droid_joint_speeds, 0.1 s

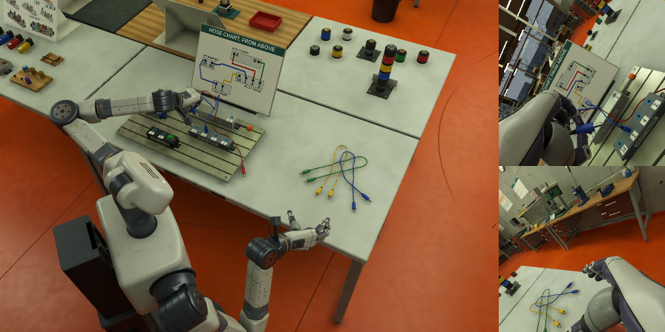R joints 22 9 -21 140 0 -88 95, 519 -82 235, 58 72 -38, 76 -65 -6, 96, tips 15 -12 123, 21 106 124, 4 106 125, -13 107 122, -28 104 102. L joints 71 117 -61 134 59 -67 43, 366 537 237, 6 36 -93, -93 -32 -19, 1, tips 16 -35 106, 19 -56 107, 7 -46 63, -10 -43 56, -22 -42 51. Torso joints 630. Base. Camera 91 -665 1400, 24 57 -78, 90 -42 -4

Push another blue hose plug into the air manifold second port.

[0.01, 0.00, 0.00, 0.00, 0.00, -0.01, 0.00, 0.00, 0.000, 0.000, 0.000, 0.000, 0.000, 0.000, 0.000, 0.000, 0.000, 0.000, 0.000, 0.000, 0.000, 0.000, 0.000, -0.04, 0.43, -0.25, -0.34, -0.01, 0.66, -0.92, 1.00, 0.000, 0.000, 0.000, 0.000, 0.000, 0.000, 0.000, 0.000, 0.000, 0.000, 0.000, 0.000, 0.000, 0.000, 0.000, -0.002, 0.000, 0.000, 0.00]
